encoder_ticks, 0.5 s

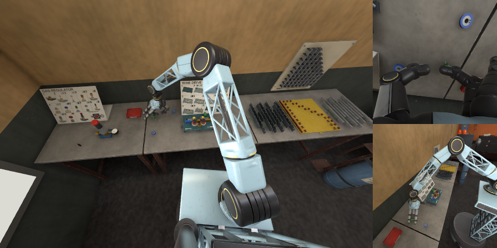R joints -17 57 31 86 -32 45 -54, 658 477 947, -3 7 -100, -39 92 7, 19, tips 0 -22 158, 30 124 157, 0 20 160, -30 125 157. Torso joints 629. Base. Camera 11 208 1768, 56 4 -83, 7 -100 0
1853,2697,2405,3026,1688,2561,1429,19,0,-22,158,30,124,157,0,20,160,-30,125,157,629,0,0,2048

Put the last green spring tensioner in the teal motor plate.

1783,2811,2441,2848,1599,2664,1162,18,0,-22,158,30,124,157,0,20,160,-30,125,157,629,0,0,2048
